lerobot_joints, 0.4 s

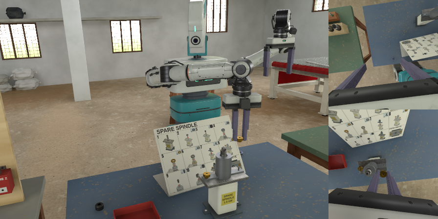R joints 102 8 -94 49 -79 96 -122, 589 -80 299, 0 0 -100, 28 96 0, 24. L joints 144 58 -103 103 -53 115 -130, 341 300 478, 0 0 -100, 0 -100 0, 128. Torso joints 391. Base. Camera 1352 -633 689, -91 31 -29, 33 94 -4
{"right_j1.pos": 102.4, "right_j2.pos": 7.7, "right_j3.pos": -93.7, "right_j4.pos": 49.2, "right_j5.pos": -79.4, "right_j6.pos": 96.4, "right_j7.pos": -122.1, "right_grip.pos": 19, "left_j1.pos": 144.3, "left_j2.pos": 58.3, "left_j3.pos": -103.2, "left_j4.pos": 103.4, "left_j5.pos": -53.4, "left_j6.pos": 115.1, "left_j7.pos": -129.8, "left_grip.pos": 100, "t1.pos": 390.9, "forward.pos": 0.0, "left.pos": 0.0, "turn_left.pos": 0.0}

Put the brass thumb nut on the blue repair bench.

{"right_j1.pos": 106.2, "right_j2.pos": 21.0, "right_j3.pos": -93.4, "right_j4.pos": 62.9, "right_j5.pos": -77.4, "right_j6.pos": 99.1, "right_j7.pos": -104.4, "right_grip.pos": 0, "left_j1.pos": 144.3, "left_j2.pos": 58.2, "left_j3.pos": -103.2, "left_j4.pos": 103.4, "left_j5.pos": -53.3, "left_j6.pos": 115.2, "left_j7.pos": -129.8, "left_grip.pos": 100, "t1.pos": 390.5, "forward.pos": -0.1, "left.pos": 0.0, "turn_left.pos": 0.0}
